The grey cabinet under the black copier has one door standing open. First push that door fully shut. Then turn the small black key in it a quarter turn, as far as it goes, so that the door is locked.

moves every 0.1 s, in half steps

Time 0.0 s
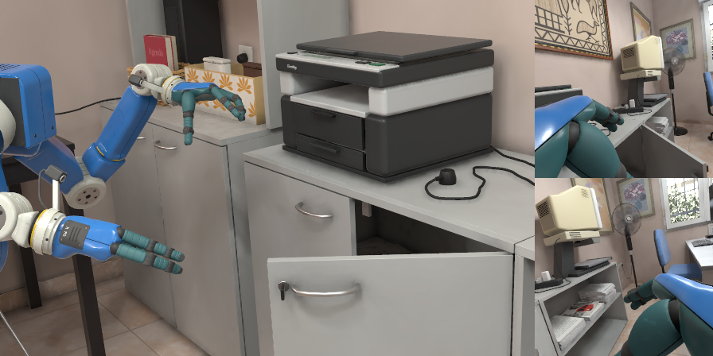C517 R452599496573555541558482421096t515488623i521606624m504606625e350640476 L466581616525568431410542509096t515512623i521394624m504394625e379621668

R498498498 L498496498
B504497500
B514488500
R500500496 L500498496 B526478500
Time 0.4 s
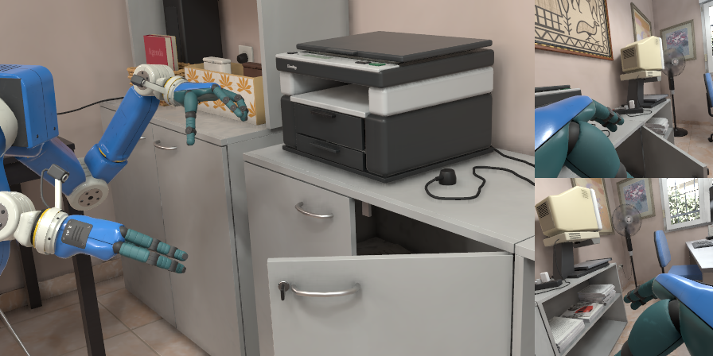C517 R455598493573555540558481421096t515488623i521606624m504606625e352640473 L468581613525567430410542508096t515512623i521394624m504394625e381621665

B534471500
B537469500
B535471500
B526479500
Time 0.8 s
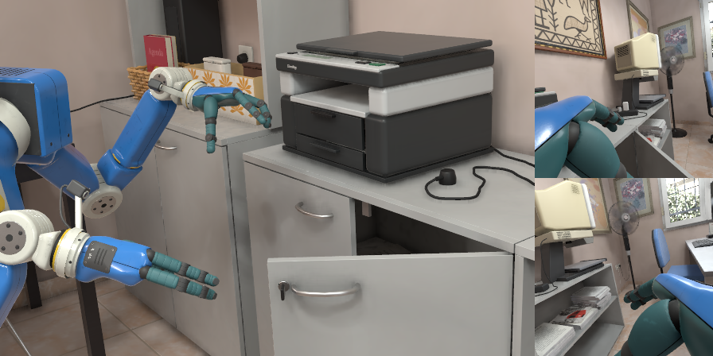C517 R466600474573555541558482421096t515488623i521606624m504606625e362640457 L480581594525568431410542509096t515512623i521394624m504394625e393621649

B512491499
hold
hold
hold
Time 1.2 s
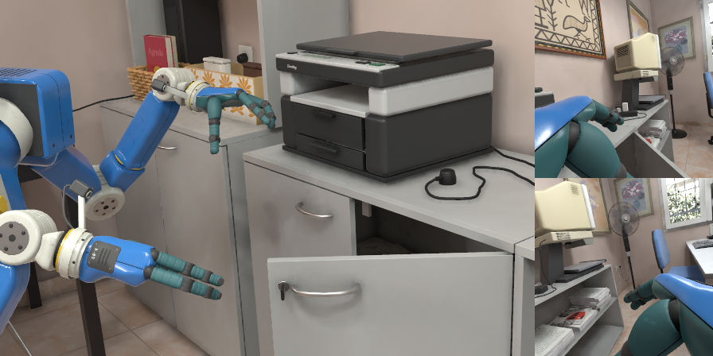C517 R467599474573555541558481421096t515488623i521606624m504606625e365640454 L481581594525567430410542509096t515512623i521394624m504394625e395621646

hold
hold
hold
hold
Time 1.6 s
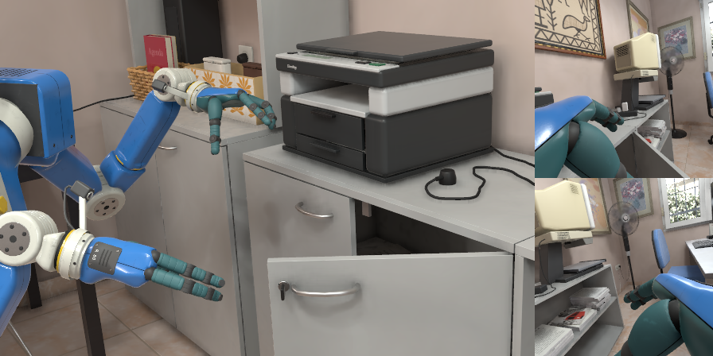C517 R467599473573555541558482421096t515488623i521606624m504606625e365640454 L481581593525568431410542509096t515512623i521394624m504394625e395621646

hold
L514510478506496500500t500497501i500503501m500503500
L529522456510492498500t500489501i500512501m500512500
L545532433516486498500t500488501m500512500
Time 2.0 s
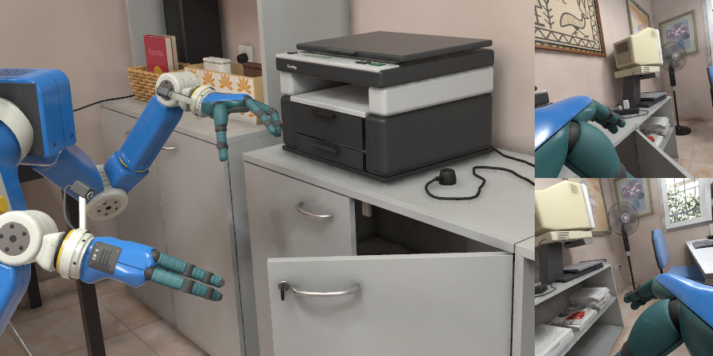C517 R467599473573555541558482421096t515488623i521606624m504606625e365640454 L485584588527571435410542508088t515505625i521403626m504401625e397621645

L553534421518484498500t500488500i500511500m500512500
L557532413520482498500t500489500i500510500m500512500e570498469
L559532411520482498500t500488500i500512500m500512500e579502455
L561532407522482496500t500488500i500511500m500512500e583502443
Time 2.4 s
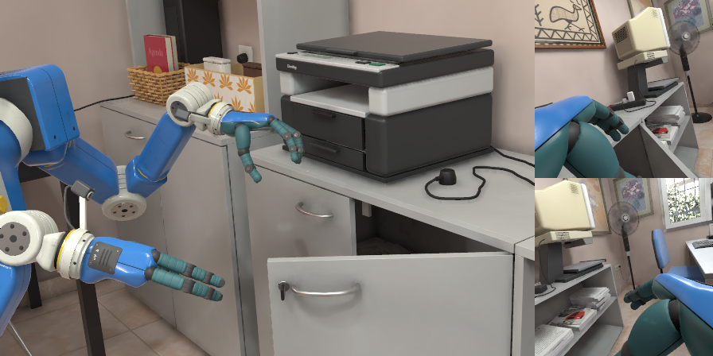C517 R467599473573555541558482421096t515488623i521606624m504606625e365640454 L498592572535579449409542503059t515491625i521417626m504416625e410620640

L561532407522482496500t500495500i500501500m500501500
L561532409522480498500t501483498i500509499m500505499
L561534411522480498500t500498500i500503500m500502500
L563538411524480496500t501484497i500514498m500509498
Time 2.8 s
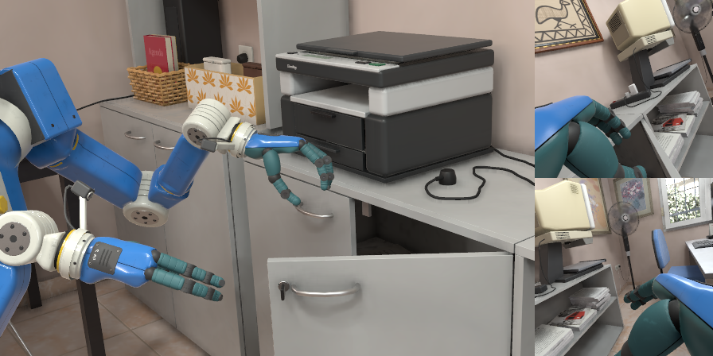C517 R467599473573555541558482421096t515488623i521606624m504606625e365640454 L511600554542584467410544497042t516480624i521424625m504421625e426620625

L563540413524480496500t499505500i500498500m500501500
L563546417522480498500i500497500
L563550423522480498500t499509501m500497501
L565560429524480498500
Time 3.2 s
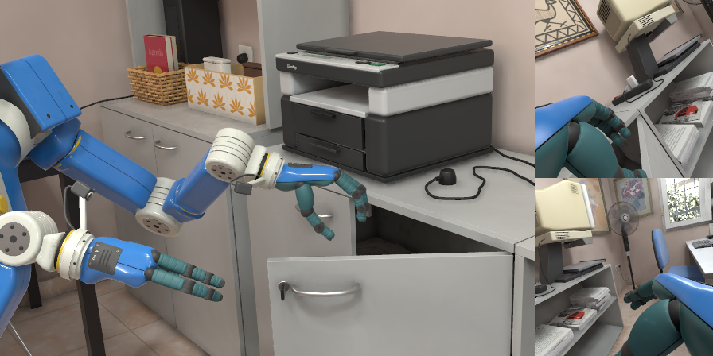C517 R467599473573555541558482421096t515488623i521606624m504606625e365640454 L525610539546588487411546492046t515483624i521423625m504422625e438619607

L565568437524480496500
L559574453522482496500
L554574469520482498500e517486438
L542566485518486498500
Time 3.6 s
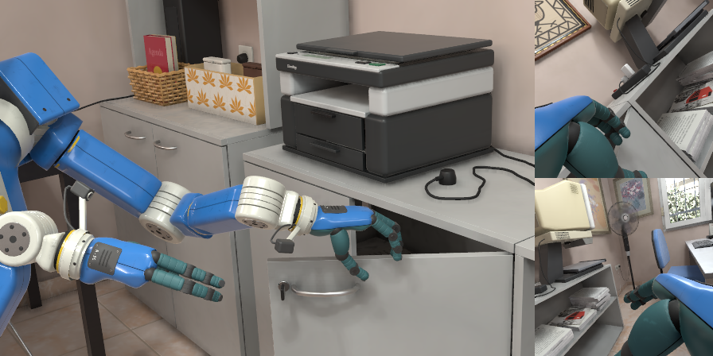C517 R467599473573555541558482421096t515488623i521606624m504606625e365640454 L537625531548587507414549488047t515484624i521422625m504422625e443616592

L528552496514488498500
L514530502
L504510502
hold
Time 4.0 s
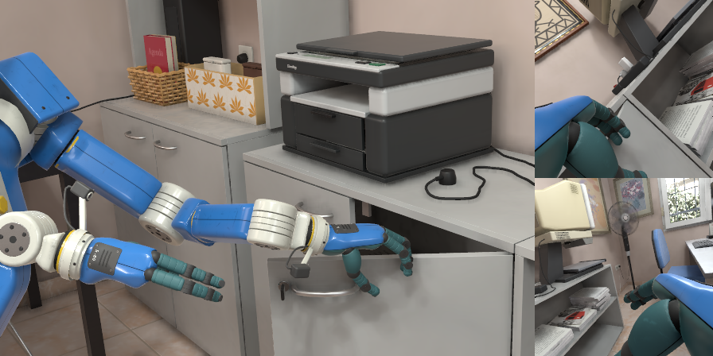C517 R467599473573555541558482421096t515488623i521606624m504606625e365640454 L540631531549586513414550487047t515484624i521422625m504422625e444616587

hold
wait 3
L498494502
hold
hold
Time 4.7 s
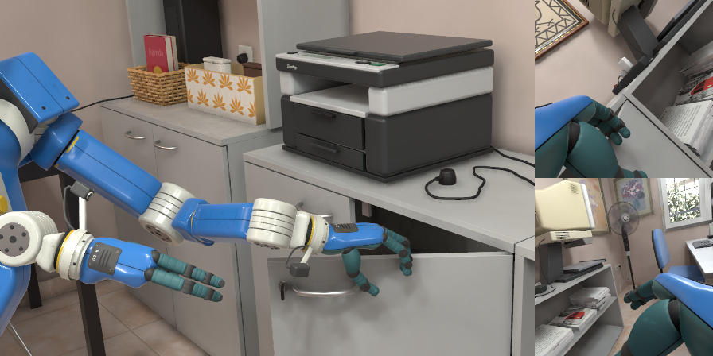C517 R467599473573555541558482421096t515488623i521606624m504606625e365640454 L540630531549587512414550487047t515484624i521422625m504422625e444616587

hold
L500498512504504500500t500488500i500511500m500512500
L502498524508508502500
L503498536512512502500t500489500i500511500m500511500
L503496542516516502500t501492498i500505499m500502499
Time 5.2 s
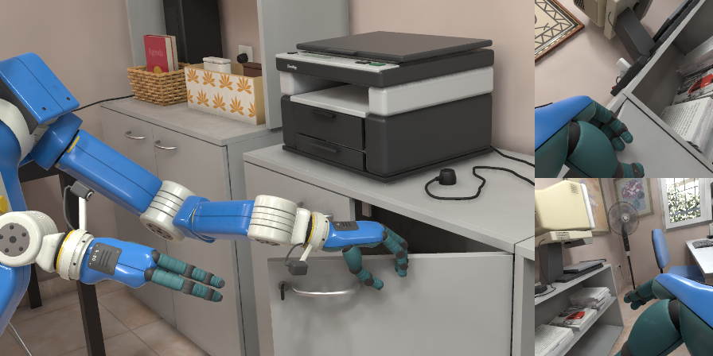C517 R467599473573555541558482421096t515488623i521606624m504606625e365640454 L540630535548586514413550494025t515473624i521433625m505433625e443616591

L505498556518518504500t502479494i499513496m500506498
L507498566518520504500t504468487i499521492m500511496
L513498570518520504500t504471487i499519492m500511496e501482570
L517498568518520504500t502484493i500511496m500508498
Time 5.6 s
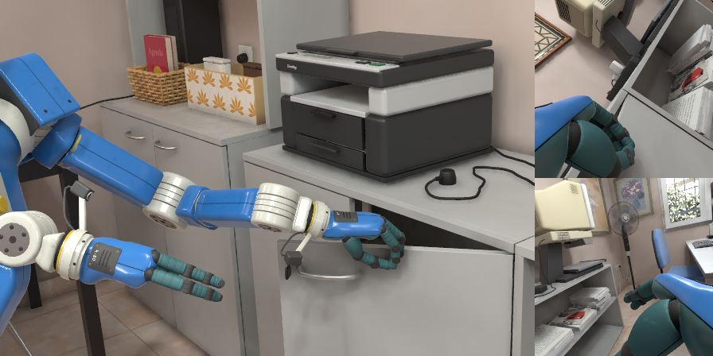C517 R467599473573555541558482421096t515488623i521606624m504606625e365640454 L542631547549585519413547512000t516452618i520445622m505443622e443614604

L521498566520520504500t499519506i501491504m499492504
L525496564518520502500i501491503m499489505
L529496562518520502500i500491503
L533496560518518502500i500496501m500493502
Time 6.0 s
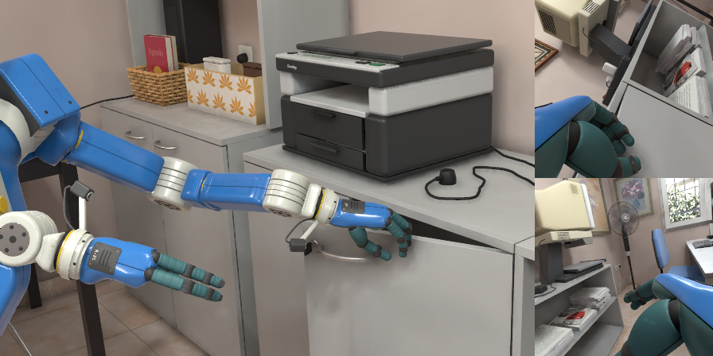C517 R467599473573555541558482421096t515488623i521606624m504606625e365640454 L547631560550584523415542531018t515469623i521436625m504435626e443609615

L535498552518520504500m500496501
L533496544518520504500t500500501i500501500m500499500
L528496534518520504500m500503499
L524496528518520502500
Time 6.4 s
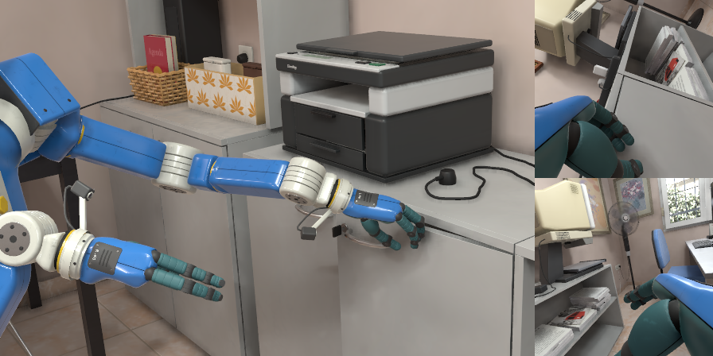C517 R467599473573555541558482421096t515488623i521606624m504606625e365640454 L554631569551582527419535547021t515471624i521436626m504433626e445602621

L520496522518520502500
L516498518518518502500
L512496512514514502500
L510496510508510502500
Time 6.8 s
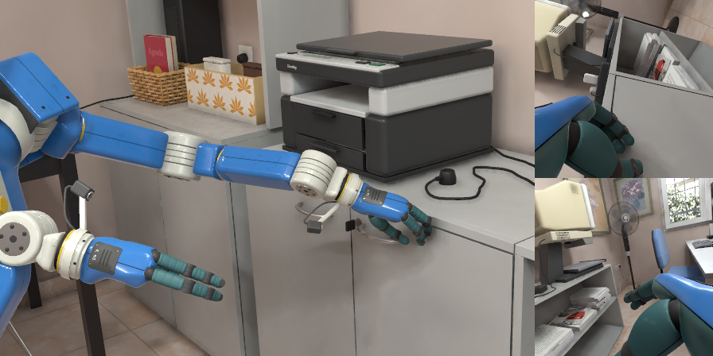C517 R467599473573555541558482421096t515488623i521606624m504606625e365640454 L558631573553579530425527561020t515470625i521436626m504435625e447596623

hold
hold
hold
L474492504510500494500
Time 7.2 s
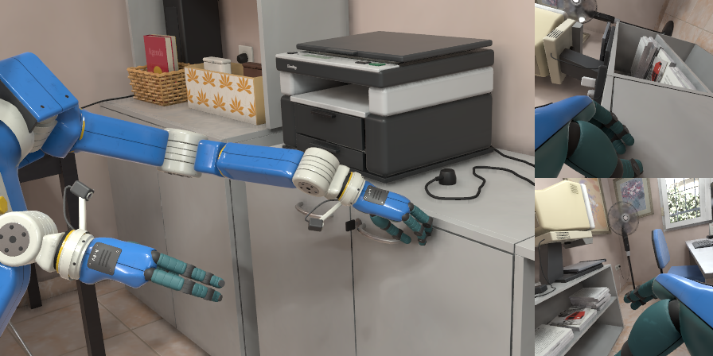C517 R467599473573555541558482421096t515488623i521606624m504606625e365640454 L558631573554579530427526563019t515470625i521436626m505438624e447595623

L448488507520502486500m499497502
L430490509526502482500m500499501e467512546
L430492515530504480500
L436502527532504480500m500501499
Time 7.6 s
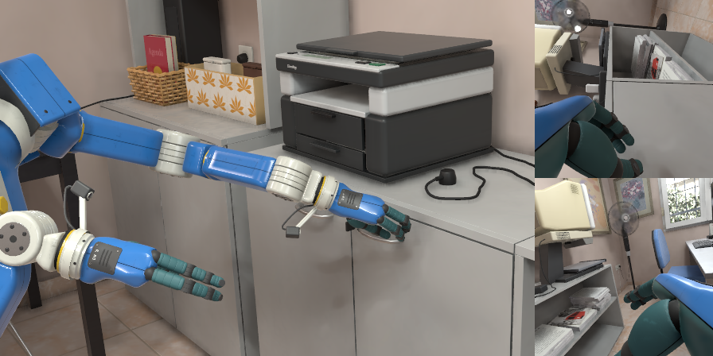C517 R467599473573555541558482421096t515488623i521606624m504606625e365640454 L547629576563566541431523568020t515471625i521436626m504435626e441597631

L445510537532504480500
L453512545532504478500
L455514547532504478500
L455514547532504478500
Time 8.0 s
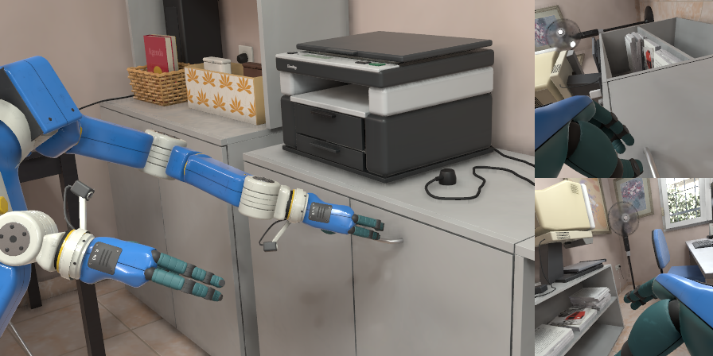C517 R467599473573555541558482421096t515488623i521606624m504606625e365640454 L537631585572546551436517575019t515471625i521436626m504436625e432600640

L455514547532504480500
L457514547532504480500
L459516549532504478500
L463518553532504478500e460500529
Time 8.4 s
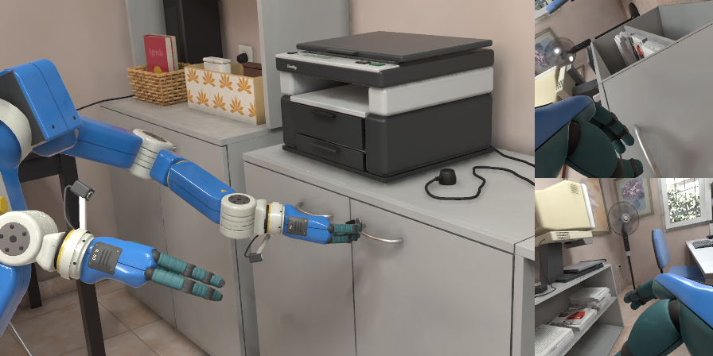C517 R467599473573555541558482421096t515488623i521606624m504606625e365640454 L529633594579523557440509580019t515471625i521436626m504436625e423601647

L469520556532504480500
L493518558526504482500
L515514554520502486500
L525506542
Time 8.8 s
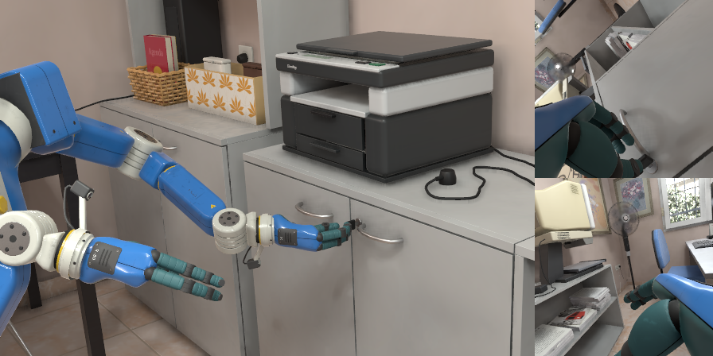C517 R467599473573555541558482421096t515488623i521606624m504606625e365640454 L527637606582502557443501582019t515471625i521436626m504436625e417601651

L522500526504500498500
L514496512
hold
hold
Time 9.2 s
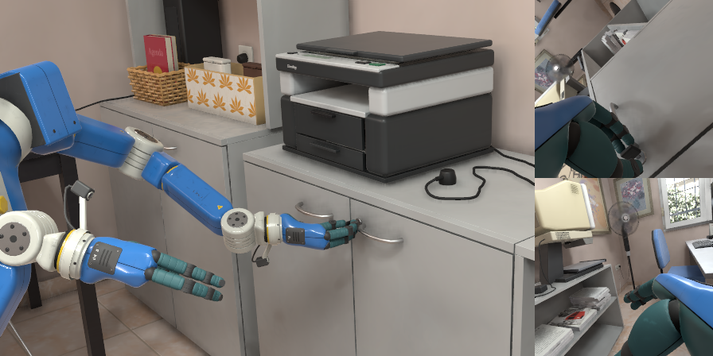C517 R467599473573555541558482421096t515488623i521606624m504606625e365640454 L530637609582500557443500582019t515471625i521436626m504436625e418601650

hold
hold
hold
L498496498
hold
L498494498
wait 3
L500498498502500498500t500494500i500506500m500505500
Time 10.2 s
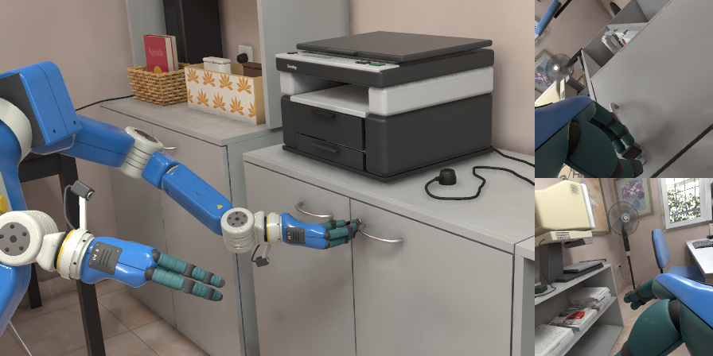C517 R467599473573555541558482421096t515488623i521606624m504606625e365640454 L530637609582501557443500582019t515471625i521436626m504436625e418601650

L502498500
L502498500t500494500i500506500m500505500
L502496500t500494500i500507500m500505500
L502496500t500494500i500506500m500505500
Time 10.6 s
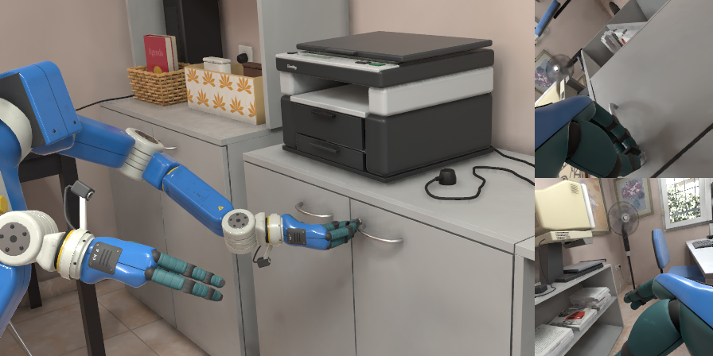C517 R467599473573555541558482421096t515488623i521606624m504606625e365640454 L531637609582499557443500582006t515464625i521443626m504442625e418601650

L504496500t500494499i500504499m500505500
L502496502508500506500t500497499i500504499m500501500
L500496502518500512500t502483493i499513495m501504497
L500496502536500523500t504469485i498522490m501509495
